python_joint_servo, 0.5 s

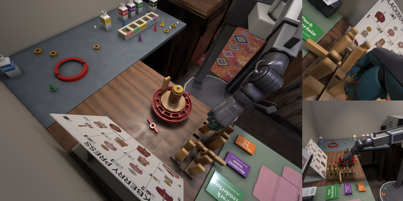R joints 17 81 120 -17 -46 16, 711 -230 123, -6 -12 -99, 89 -45 0, 8, tips 15 37 121, 24 61 122, 6 60 122, -8 28 70, -16 29 62. Torso joints 717. Base. Camera 1023 -443 641, -53 -9 -85, -33 94 10
arm.servo_j([0.291, 1.413, 0.120, -0.296, -0.808, 0.272])
arm.gripper.move(0.008)
arm.move_thumb(0.015, 0.037, 0.121)
arm.move_index(0.024, 0.061, 0.122)
arm.move_middle(0.006, 0.060, 0.122)
arm.move_ring(-0.008, 0.028, 0.070)
arm.move_little(-0.016, 0.029, 0.062)
torso.move(0.717)
base.move(0.000, 0.000, 0.000)

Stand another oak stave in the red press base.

arm.servo_j([0.323, 1.488, 0.127, -0.261, -0.873, 0.216])
arm.gripper.move(0.000)
arm.move_thumb(0.018, 0.057, 0.112)
arm.move_index(0.022, 0.052, 0.119)
arm.move_middle(0.006, 0.048, 0.117)
arm.move_ring(-0.008, 0.028, 0.068)
arm.move_little(-0.015, 0.029, 0.064)
